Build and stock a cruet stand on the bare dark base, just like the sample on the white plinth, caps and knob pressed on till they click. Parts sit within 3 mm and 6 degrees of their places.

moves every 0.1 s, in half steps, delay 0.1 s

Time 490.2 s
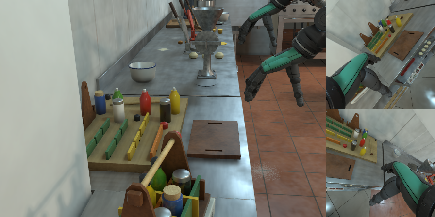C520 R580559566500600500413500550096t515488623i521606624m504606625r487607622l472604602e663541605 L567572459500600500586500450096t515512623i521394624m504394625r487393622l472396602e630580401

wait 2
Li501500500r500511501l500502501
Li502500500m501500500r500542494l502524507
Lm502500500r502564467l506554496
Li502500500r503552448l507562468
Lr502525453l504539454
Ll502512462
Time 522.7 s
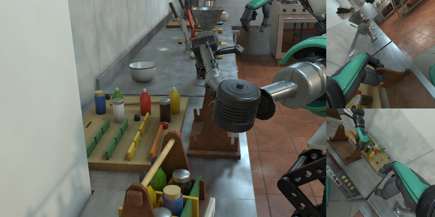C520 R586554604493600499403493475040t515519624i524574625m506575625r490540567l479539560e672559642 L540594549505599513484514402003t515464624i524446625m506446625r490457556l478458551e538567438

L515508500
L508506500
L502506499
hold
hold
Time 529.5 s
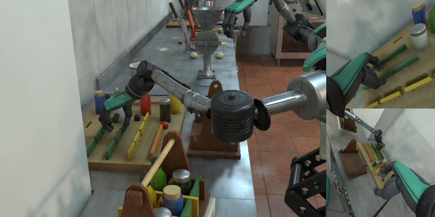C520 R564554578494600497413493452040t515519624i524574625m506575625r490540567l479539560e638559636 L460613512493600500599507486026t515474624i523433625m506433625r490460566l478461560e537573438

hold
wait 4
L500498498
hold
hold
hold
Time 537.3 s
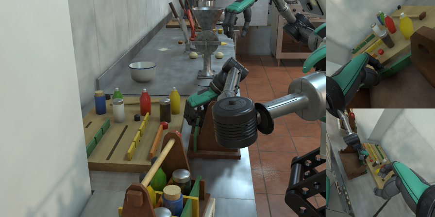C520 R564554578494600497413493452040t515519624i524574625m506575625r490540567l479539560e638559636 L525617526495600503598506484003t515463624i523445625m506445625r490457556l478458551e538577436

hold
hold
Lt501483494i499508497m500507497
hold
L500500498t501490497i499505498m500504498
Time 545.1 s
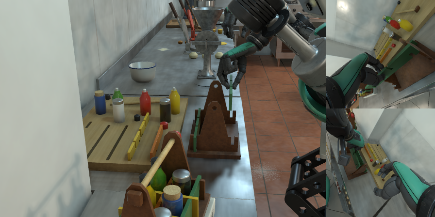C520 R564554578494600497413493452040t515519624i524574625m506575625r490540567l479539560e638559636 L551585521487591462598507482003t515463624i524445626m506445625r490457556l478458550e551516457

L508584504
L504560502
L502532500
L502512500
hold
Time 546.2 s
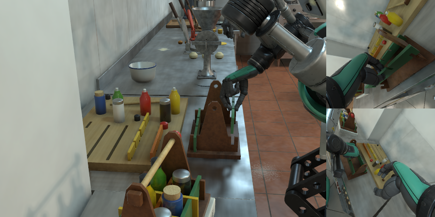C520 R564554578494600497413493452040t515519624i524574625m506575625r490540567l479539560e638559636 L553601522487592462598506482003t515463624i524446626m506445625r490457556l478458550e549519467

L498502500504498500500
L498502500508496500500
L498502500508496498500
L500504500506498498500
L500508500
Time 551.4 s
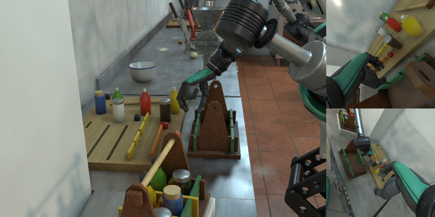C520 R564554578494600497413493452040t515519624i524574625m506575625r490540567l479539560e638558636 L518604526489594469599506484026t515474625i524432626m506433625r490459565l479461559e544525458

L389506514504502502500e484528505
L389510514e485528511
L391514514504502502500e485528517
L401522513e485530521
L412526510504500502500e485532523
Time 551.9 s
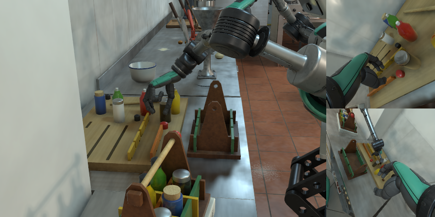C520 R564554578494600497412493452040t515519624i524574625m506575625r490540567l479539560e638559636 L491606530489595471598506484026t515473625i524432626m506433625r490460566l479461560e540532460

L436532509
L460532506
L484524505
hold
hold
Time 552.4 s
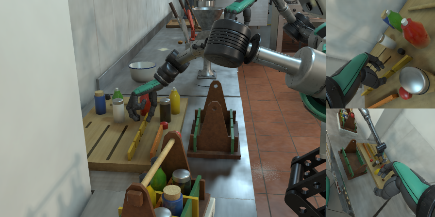C520 R564554578494600497413493452040t515519624i524574625m506575625r490540567l479539560e638558636 L479613531489595472598507484026t515473625i524432626m506433625r490460566l479461560e538538464

hold
hold
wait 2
L500512500500502500500t500494500i500507500m500505500e494516496
L500526500e490530491
L500534500t500494500i500507500m500505500
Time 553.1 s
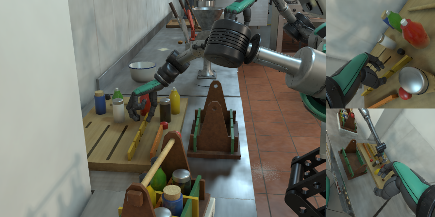C520 R564554578494600497413493452040t515519624i524574625m506575625r490540567l479539560e638558636 L479613531488595473598507483024t515472625i524433626m506433625r490460566l479461560e537539464

L500530500t500495500i500507500m500505500
L502518500t500495500i500507500m500505500
L502508500t500495500i499507500m500505500
L500498500502500500500t500494500i499507499m500505500
Lt500499500i499503499m500505500
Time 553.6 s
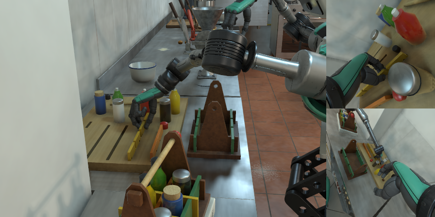C520 R564554578494600497413493452040t515519624i524574625m506575625r490540567l479539560e638558636 L479620531488595473598507483007t515465625i524444627m506442625r490460566l479461560e536544464

Lm500505500
Lt501491498i499506498m500502499
Lt502483495i499508498m500503498r500500498l500500498
L500498500t502477492i498511496m500505496r500500497l500500497
L500486500t502478492i497512496m499508496l501500497
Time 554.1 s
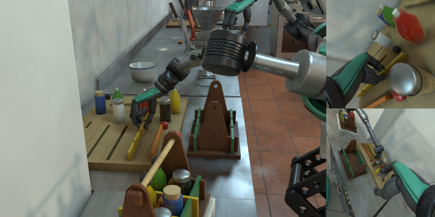C520 R564554578494600497413493452040t515519624i524574625m506575625r490540567l479539560e638558636 L479619532489596473598507483004t515464625i525445626m506445626r490460566l479461559e536544464

L500472500i496513495m499508495r500500497l501499497
L502458500r500500497
L504450500500498500500l500500498
L510442497504490504500m500508496r500500497l500500498e510472493
L518440497510480507500e512468493
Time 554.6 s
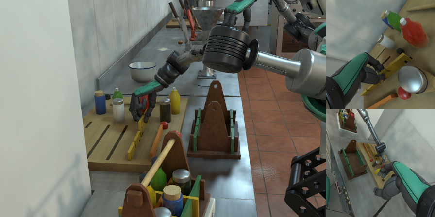C520 R564554578494600497413493452040t515519624i524574625m506575625r490540567l479539560e638558636 L479612531489596473598507484002t514463625i524445627m506445625r490460561l479460555e536541462

L526454495514472509500r500499497l500499498e510474493
L528466493517466511500e506484498
L530480492517464511500e504490500
L530486492517464511500t504479492r499499498l500499499e504490504
L532488494517464511500
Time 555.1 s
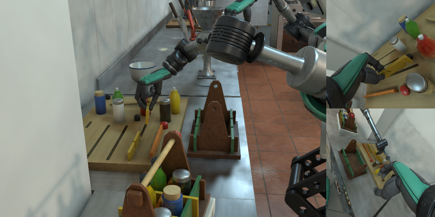C520 R564554578494600497413493452040t515519624i524574625m506575625r490540567l479539560e638559636 L485602530486597482598516509002t514463625i524446626m507444625r491459558l479460552e538536461

L534492492515464511500
L538492492512462509500
L540492492512462507500r500498499l500499499
L546492490510460503500e507486518
L551492487508460502500e509482520
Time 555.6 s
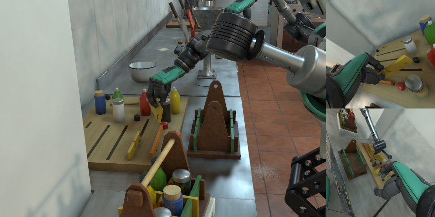C520 R564554578494600497413493452040t515519624i524574625m506575625r490540567l479539560e638558636 L494600529481598490589521541002t514463625i524446626m507444625r490458556l478458551e539534462

L557490485506458498500e507488518
L559490485504458494500e505492516
L561492483501460488500e511482517
L565490483501462486500e521464521
L569492480499462482500e525460521
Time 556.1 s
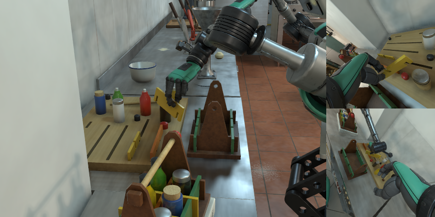C520 R564554578494600497413493452040t515519624i524574625m506575625r490540567l479539560e638558636 L507598525487599490569517570002t514463625i524446626m507444625r490457555l478458551e541530467

L569490480497462480500e529456521
L569492478495462478500e529460521
L569494478495464478500e529462515
L569496478497464478500e522472509
L569500478497464478500e520476505
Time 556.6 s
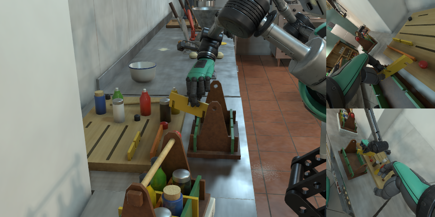C520 R564554578494600497413493452040t515519624i524574625m506575625r490540567l479539560e638558636 L525596519505599486545510589002t514463625i524446626m507444625r490457555l478458551e548521471

L567508479497466478500e512486501
L561514481497468480500
L545524486499476484500
L530532490499484488500
L516524495500492494500
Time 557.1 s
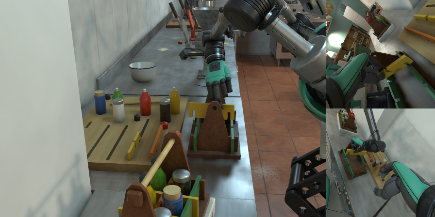C520 R564554578494600497413493452040t515519624i524574625m506575625r490540567l479539560e638558636 L541598514523596488520508598002t514463625i524446626m507444625r490457555l478458551e550518471

Lt505479492
hold
hold
hold
hold
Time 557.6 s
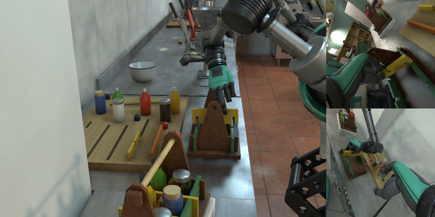C520 R564554578494600497413493452040t515519624i524574625m506575625r490540567l479539560e638558636 L543601514526596488517507598002t514463625i524446626m507444625r490457555l478458551e549519471

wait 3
L500502500502496502500
L500504498502492506500
L502504498502490508500
L502502498502490508500
L502506500
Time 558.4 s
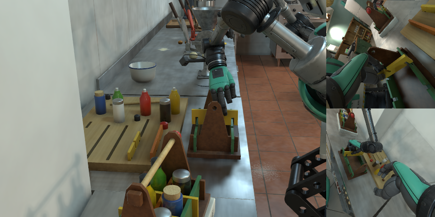C520 R564554578494600497413493452040t515519624i524574625m506575625r490540567l479539560e638558636 L543602514523597491512506599002t514463625i524446626m507444625r490457555l478458551e549519470

L500510500
L500512500
L500512500
L500512500
L500512500
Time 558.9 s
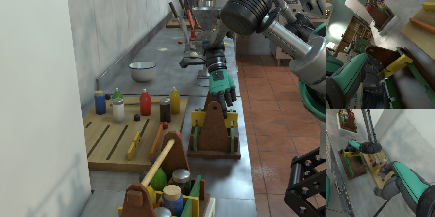C520 R564554578494600497413493452040t515519624i524574625m506575625r490540567l479539560e638558636 L543605514522597492510506599002t514463625i524446626m507444625r490457555l478458551e549520471

L500510500
L500510500
L500512500
L500512500
L500512500
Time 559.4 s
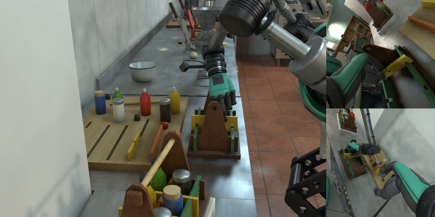C520 R564554578494600497413493452040t515519624i524574625m506575625r490540567l479539560e638558636 L543608514522597492510506599002t514463625i524446626m507444625r490457555l478458551e548521471

L500512500
L502512500
L502512500
L500512498
L500512498
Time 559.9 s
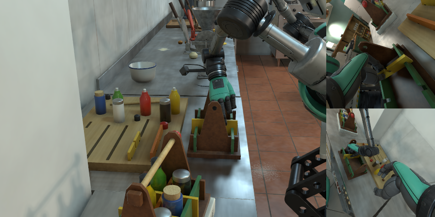C520 R564554578494600497413493452040t515519624i524574625m506575625r490540567l479539560e638558636 L543611514522597492510506599002t514463625i524446626m507444625r490457555l478458551e547522472

L500512500
L500510500
L500510500
L500512500
L500512500
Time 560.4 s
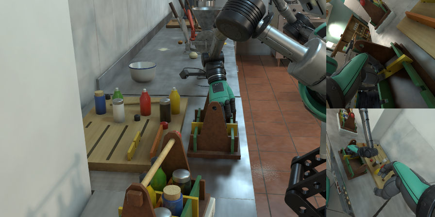C520 R564554578494600497413493452040t515519624i524574625m506575625r490540567l479539560e638558636 L543614514522597492510506599002t514463625i524446626m507444625r490457555l478458551e546524473

L500512500
L500512500
L500512500
L500508500
L500498500
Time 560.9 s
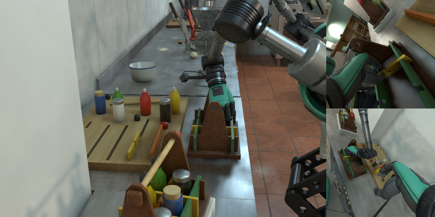C520 R564554578494600497413493452040t515519624i524574625m506575625r490540567l479539560e638558636 L543617514522597492510506599002t514462625i524446626m507444625r490457555l478458551e545525474

hold
hold
Lt506479492i498511495
hold
hold
Lt503486496i498507498m499506498
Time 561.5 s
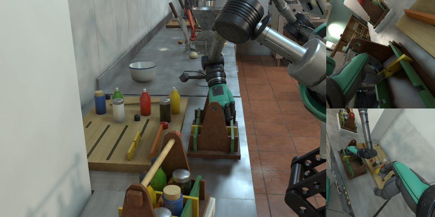C520 R564554578494600497413493452040t515519624i524574625m506575625r490540567l479539560e638558636 L543617514522597492510506599002t515463625i525446626m507444625r490457555l478458551e545525474

L500498500t500497499i499502500m500501500
Lt500501500i499500500m500499500
L500496498t500501500i499499500
L500490498t500501499i500498499m500498499
L500480500t500502500i500497500m500497500
L500472500t500506499i500492499m500493500r500501502l500501501
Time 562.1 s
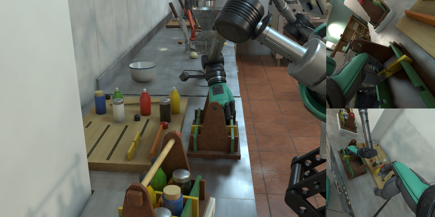C520 R564554578494600497413493452040t515519624i524574625m506575625r490540567l479539560e638558636 L543615514522597492510506599007t515465625i524444626m507442625r490457555l478458551e545525474

L500462500t500510499i499488499m500489500r500504504l501503503
L498440498t501508499i499491499m500492500r500501505l501502506
L492418500502504500500t501504500m499497500r500501503l500501504
L476404499502512502500r500500506l500500502
L458404498502522502500l500500502e523468479
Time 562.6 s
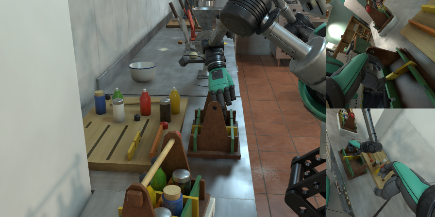C520 R564554578494600497413493452040t515519624i524574625m506575625r490540567l479539560e638558636 L542601514522597493512505599027t515474624i523432625m506432625r490459561l478460556e548520469

L438424499502532504500r500501505
L426450500502538504500r500500502
L420478500504540504500l500500502
L418494500504540504500
L420506500504540506500
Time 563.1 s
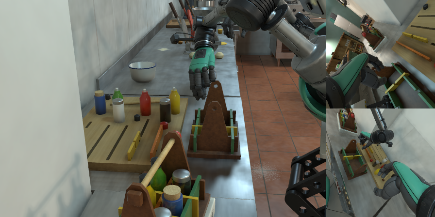C520 R564554578494600497413493452040t515519624i524574625m506575625r490540567l479539560e638558636 L525587514517598490539503592026t515474625i523432625m506433625r490460566l478460558e551516465

L422512500504540508500e493508488
L426516498504540508500l501501501e493508484
L428518496504540506500e493510478
L434518493506542506500e493510474
L438518493506542506500e490514466
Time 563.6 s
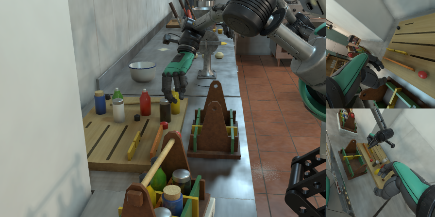C520 R564554578494600497413493452040t515519624i524574625m506575625r490540567l479539560e638558636 L506590514510599489568502574026t515474625i523432625m506433625r490460566l479461560e548519461

L441516491506540506500e484526455
L445518489504540506500e475544447
L449520487504540506500e479548441
L451518486506542506500e489538440
L457516484506542506500e493538440
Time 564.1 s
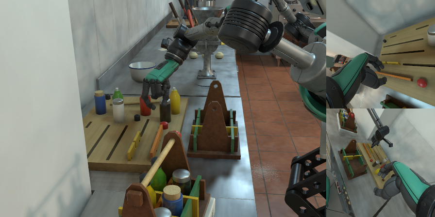C520 R564554578494600497413493452040t515519624i524574625m506575625r490540567l479539560e638558636 L492594511503600491589502546026t515474625i523432625m506433625r490460566l479461560e544526450

L461516482504540506500e497538438
L465518480504540506500
L467520480506540506500
L467526480506540506500
L467534480506538504500e505546446
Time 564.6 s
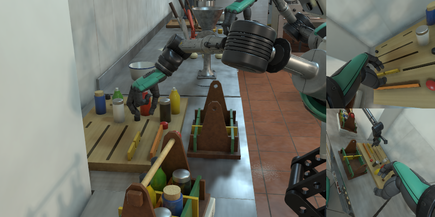C520 R564554578494600497413493452040t515519624i524574625m506575625r490540567l479539560e638558636 L482598507496600495599504513026t515474625i523432625m506433625r490460566l479461560e544535436

L469548480504536504500e504552452
L473560481504532504500e504548460
L481562489504522504500e501534478
L490550495502512502500
L498530498
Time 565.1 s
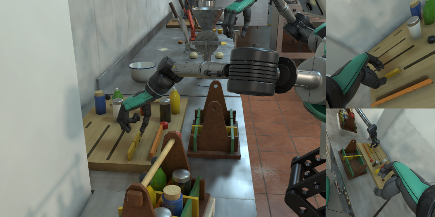C520 R564554578494600497413493452040t515519624i524574625m506575625r490540567l479539560e638559636 L475611503493600500599507487026t515474625i523432625m506433625r490460566l479461560e544545426

hold
hold
hold
hold
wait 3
L500512502t500496500i500502500m500502500
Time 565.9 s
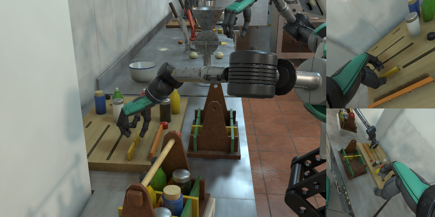C520 R564554578494600497413493452040t515519624i524574625m506575625r490540567l479539560e638559636 L475614503493600500599507486026t515474625i523432625m506433625r490460566l479461560e544547426

L500524504502500502500t500494500i500504500m500505500
L500534502i500504500e494522498
L500530500t500495500i500505500m500505500e494524496
L500518498500500500500t500495500i500505500m500505500e498518500
Lt500495500i500505500m500505500
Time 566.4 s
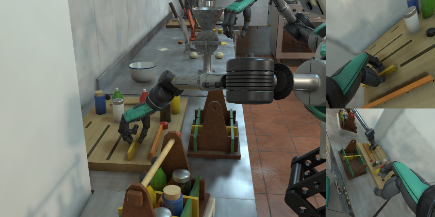C520 R564554578494600497413493452040t515519624i524574625m506575625r490540567l479539560e638558636 L475620503492600500599508486014t515467625i523437625m506439625r490460566l479461560e543550426

Lt500495500i500505500m500505500
Lt499495500i500505500m500505500
Lt499500500i500505500m500502500
Li500505500m500500499
Lt501491497i500502499m500503498l500500499
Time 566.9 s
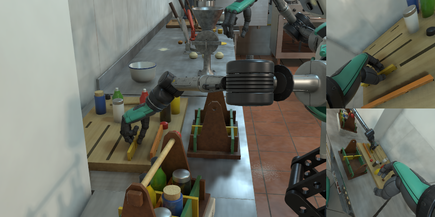C520 R564554578494600497413493452040t515519624i524574625m506575625r490540567l479539560e638558636 L475620503492600500599508486006t515465625i524444626m506444626r490460566l479461560e543551426

L500498500t502483494i499504497m500506497r500500497l500500498
L500488500t502478492i498506496m500508496l501500497
L500474500t502481493i498508497m499509496r500500497
L500458500m499509496r500500497l501499497
L504446502500502500500r500500497
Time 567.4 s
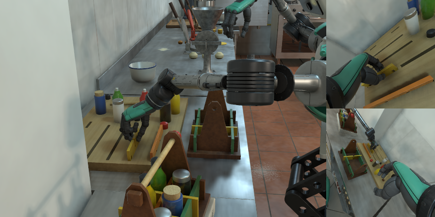C520 R564554578494600497413493452040t515519624i524574625m506575625r490540567l479539560e638558636 L475617503492600500599508486003t515462624i523444625m506444625r490460563l479461557e543550426

L516436507500512500500l500500498
L535432514500522500500r500500497l500500498
L551442519500532500500e521486475
L559456523500538500500r500499497l500499498e521490475
L563472525500542500500e521498473
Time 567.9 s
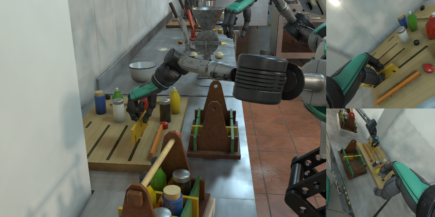C520 R564554578494600497413493452040t515519624i524574625m506575625r490540567l479539560e638558636 L483602506492600502595508470003t515462624i524444625m506444625r490460559l479460553e547547421

L563478527500542500500e517502477
L565486525500542498500r499499499l500499499
L565486525500542498500
L565490527500542498500
L563490527500542500500t502483494r500499499l500499499
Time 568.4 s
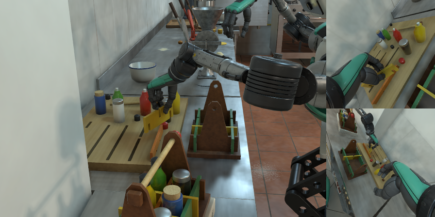C520 R564554578494600497413493452040t515519624i524574625m506575625r490540567l479539560e638558636 L499598513493600504578508438003t515462624i524444625m506444625r490458557l478459552e551547415

L563494527500542500500
L563496525500542500500
L563496525500542498500
L563496525500542498500
L563496527500542498500e500494500
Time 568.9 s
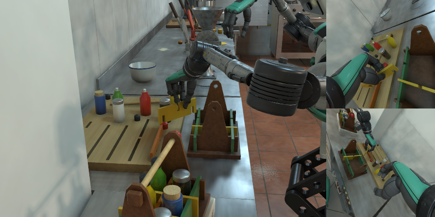C520 R564554578494600497413493452040t515519624i524574625m506575625r490540567l479539560e638558636 L515596519495600506551507414003t515462624i524444625m506444625r490458556l478458551e553549413

L565500527500542500500
L565500527500542500500
L563500527500542498500
L563502527500542498500
L563506525502542498500
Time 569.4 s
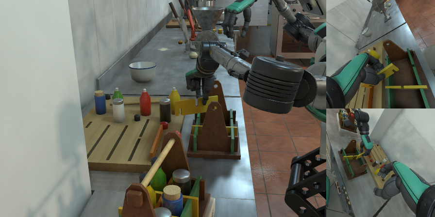C520 R564554578494600497413493452040t515519624i524574625m506575625r490540567l479539560e638559636 L531596526498600507517507402003t515462624i524444625m506444625r490458556l478458551e551548415

L561512525502540500500
L555516523500536500500
L543522518500528500500e485498523
L529526513500518498500
L516518505500510498500
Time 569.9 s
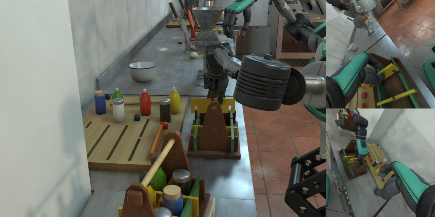C520 R564554578494600497413493452040t515519624i524574625m506575625r490540567l479539560e638558636 L544600531500600507487507401003t515462624i524444625m506444625r490458556l478458551e547549420

hold
hold
hold
L500500500
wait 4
L500504500502502502500
L500508498502504504500
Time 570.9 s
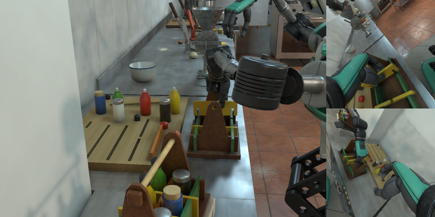C520 R564554578494600497413493452040t515519624i524574625m506575625r490540567l479539560e638558636 L546602531501600507484507402003t515462624i524444625m506444625r490458556l478458551e547549421

L500512498502504504500
L500512498
L500512500
L500510500
L500512500
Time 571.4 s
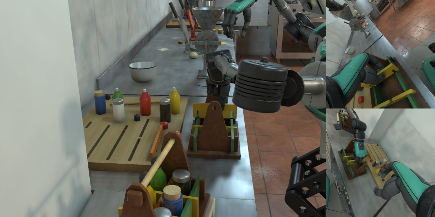C520 R564554578494600497413493452040t515519624i524574625m506575625r490540567l479539560e638558636 L545605531499600509482508402003t515462624i524444625m506444625r490458556l478458551e547550420

L500512500
L500512500
L500512500
L500512500
L500510500
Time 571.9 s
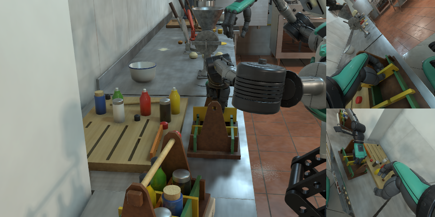C520 R564554578494600497413493452040t515519624i524574625m506575625r490540567l479539560e638558636 L545608531499600509482508402003t515462624i524444625m506444625r490458556l478458551e546551421

L500510500
L500512500
L500512500m500510495r500499500
L500512500
L500512500
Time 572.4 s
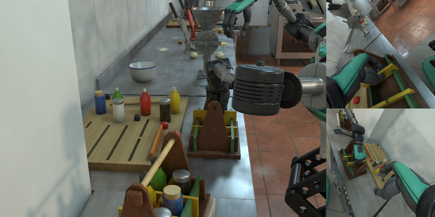C520 R564554578494600497413493452040t515519624i524574625m506575625r490540567l479539560e638558636 L545611531499600509482508402003t515462624i524444625m506444625r490458556l478458551e546553421

L500512500
L500512500
L500512500
L500512500
L500512500e498494504
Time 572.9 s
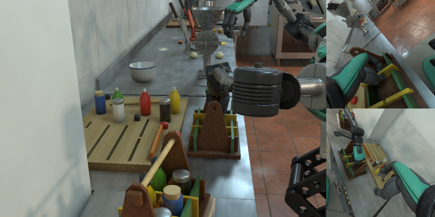C520 R564554578494600497413493452040t515519624i524574625m506575625r490540567l479539560e638558636 L545614531499600509482508402003t516462625i524444625m507445625r490457556l478458551e545554421

L500512500e498498504
L500510500e498502504
L500510498e500504498
L500510498
L502510500
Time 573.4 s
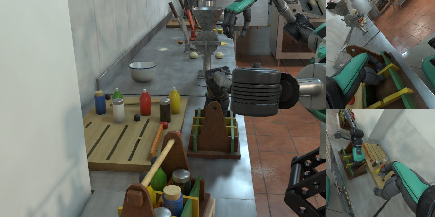C520 R564554578494600497412493452040t515519624i524574625m506575625r490540567l479539560e638559636 L545617531499600509482508402003t516462625i524444625m507444625r490457556l478458551e545554422

L500498500
hold
hold
hold
hold
